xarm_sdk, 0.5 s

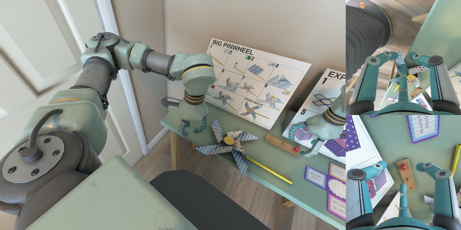R 644 -133 60, 0 0 -100, -73 68 0, 68, tips 0 -49 147, 34 20 147, -32 19 147. L 380 218 125, 0 0 -100, 54 84 0, 28, tips 0 22 146, 19 -11 147, -19 -11 147. Base. Camera 87 52 578, 51 43 -75, 64 -77 0
right.set_servo_cartesian([643.6, -132.9, 59.9, -179.9, 0.1, -132.8])
right.set_gripper_position(408)
right.move_thumb(0.0, -49.4, 146.9)
right.move_index(34.3, 19.8, 146.8)
right.move_middle(-32.3, 18.8, 146.6)
left.set_servo_cartesian([379.6, 217.8, 125.0, -179.8, -0.1, 147.6])
left.set_gripper_position(166)
left.move_thumb(0.0, 21.9, 146.3)
left.move_index(18.9, -11.1, 146.9)
left.move_middle(-18.9, -10.8, 146.6)
base.move(0.0, 0.0, 0.0)

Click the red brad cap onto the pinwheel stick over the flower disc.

right.set_servo_cartesian([643.8, -131.7, 46.8, -179.9, 0.1, -132.8])
right.set_gripper_position(208)
right.move_thumb(0.0, -25.5, 146.9)
right.move_index(20.1, 11.6, 146.9)
right.move_middle(-19.8, 11.9, 146.6)
left.set_servo_cartesian([379.7, 217.6, 125.0, -179.8, -0.1, 147.6])
left.set_gripper_position(167)
left.move_index(19.1, -11.0, 146.9)
left.move_middle(-19.0, -10.7, 146.6)
base.move(0.0, 0.2, 0.0)
